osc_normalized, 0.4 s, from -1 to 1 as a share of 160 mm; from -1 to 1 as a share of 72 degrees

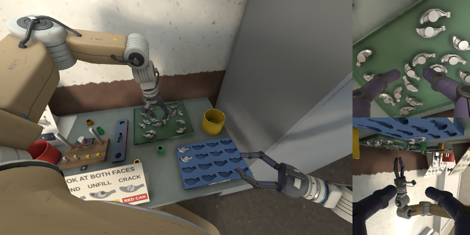R 339 -91 949, 9 98 -18, -100 9 0, 39, tips 0 -28 146, 0 27 146. L 438 282 907, 10 -7 -99, -17 98 -8, 30, tips 0 24 146, 0 -23 146. Base. Head 25 47. Camera 96 33 1348, 62 29 -73, 42 -91 0

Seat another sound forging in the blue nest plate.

[0.000, 0.002, 0.000, 0.000, 0.000, 0.000, 0.37, 0.000, 0.000, 0.000, 0.000, 0.000, 0.000, -0.186, 0.420, -0.155, 0.030, 0.064, 0.152, 0.51, 0.000, 0.000, 0.000, 0.000, 0.000, 0.000, 0.000, 0.000, 0.000, 0.000, 0.000]
